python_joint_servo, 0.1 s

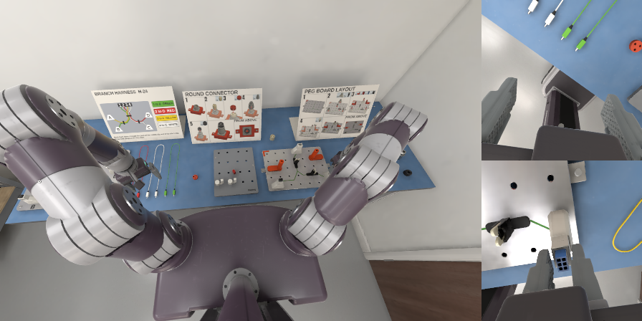R joints 48 53 21 84 0 22 -48, 345 -507 86, 0 0 -100, 0 -100 0, 23. L joints 32 7 37 114 0 22 -6, 306 343 227, 0 0 -100, 45 -89 0, 94. Torso joints 878. Base. Camera 8 -7 874, 49 -4 -87, -9 -100 0
right.servo_j([0.842, 0.926, 0.358, 1.462, -0.001, 0.391, -0.837])
right.gripper.move(0.023)
left.servo_j([0.565, 0.119, 0.647, 1.982, 0.000, 0.392, -0.101])
left.gripper.move(0.094)
torso.move(0.878)
base.move(0.000, 0.000, 0.000)

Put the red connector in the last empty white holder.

right.servo_j([0.839, 0.911, 0.357, 1.472, -0.001, 0.398, -0.834])
left.servo_j([0.565, 0.121, 0.647, 1.981, 0.000, 0.392, -0.101])
